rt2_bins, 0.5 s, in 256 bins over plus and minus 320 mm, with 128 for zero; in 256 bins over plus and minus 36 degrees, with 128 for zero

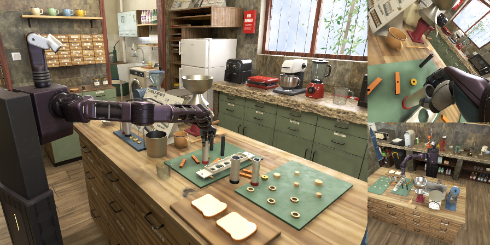R 481 -550 1039, 0 0 -100, 99 11 0, 21, tips 13 22 104, 21 56 105, 4 55 105, -8 34 48, -18 34 44. Base. Camera -520 -1079 1537, 79 52 -33, 54 -84 -1

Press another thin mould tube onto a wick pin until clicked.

0 133 165 157 128 128 128 236 128 128 128 128 128 128 128 128 128 128 128 127 128 128 128 128 128 128
